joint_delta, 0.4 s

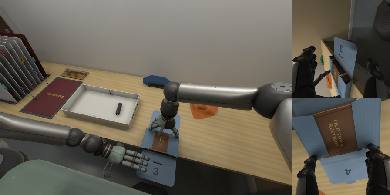R joints 84 9 -106 93 -73 -7 94, 459 2 47, 0 -1 -100, 18 98 -1, 126, tips 0 -75 145, 23 75 147, 0 74 147, -23 74 147. L joints 54 71 -114 123 -8 16 27, 259 95 48, -3 -89 -46, 2 46 -89, 126, tips 0 77 144, 23 -74 147, 0 -74 146, -23 -74 147. Torso joints 775. Base. Camera 129 22 698, 63 16 -76, 25 -97 0

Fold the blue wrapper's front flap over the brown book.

R496502498499505498495499t500501501i500497501m500500501r500500500 L489479506509513463513500t500500500i500501500m500500500r500500500 B500500500
